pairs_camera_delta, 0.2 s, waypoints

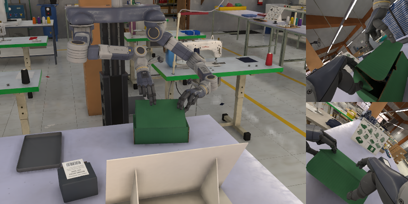R -11 -12 1581, 10 95 30, 20 28 -94, 86, tips 15 -4 124, 24 98 125, 6 97 125, -9 40 66, -21 39 59. L 141 33 1576, -48 87 -15, 43 38 82, 37, tips 14 -22 123, 22 -76 125, 6 -72 123, -10 -40 60, -21 -40 54. Base. Camera 732, 0 -93 -36

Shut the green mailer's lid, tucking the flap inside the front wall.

R: position x=+25 y=+5 z=+5 rotation rx=-1.0 ry=+3.6 rz=+3.7 grip=-3 thumb thumb_x=+0 thumb_y=+2 thumb_z=+0 index index_x=+0 index_y=-2 index_z=+0 middle middle_x=+0 middle_y=-1 middle_z=+0 ring ring_x=+0 ring_y=+0 ring_z=+0 little little_x=+0 little_y=+0 little_z=-1 | L: position x=+0 y=+1 z=+0 rotation rx=+0.0 ry=+0.0 rz=-0.1 grip=-15 thumb thumb_x=+1 thumb_y=-2 thumb_z=+0 index index_x=+1 index_y=+4 index_z=+0 middle middle_x=+0 middle_y=+0 middle_z=+0 ring ring_x=+0 ring_y=+0 ring_z=-1 little little_x=+0 little_y=+0 little_z=+0 | base forward=+0 left=+0 turn_left=+0.0
